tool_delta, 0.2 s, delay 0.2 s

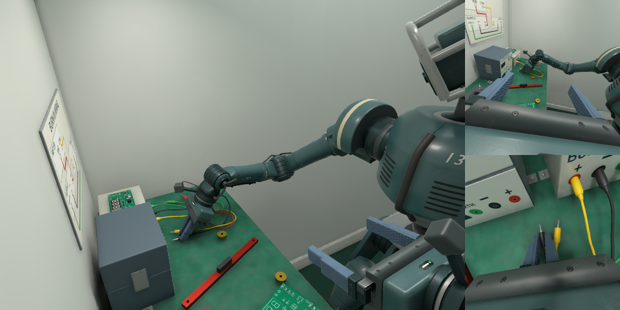R -159 570 638, -51 83 -22, -40 0 92, 11. L 164 287 304, -45 21 87, 88 -3 47, 110. Base. Camera 586, -1 43 90, 100 2 0

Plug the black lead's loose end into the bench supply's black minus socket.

R504499495500499499489 L500500500 B500500500
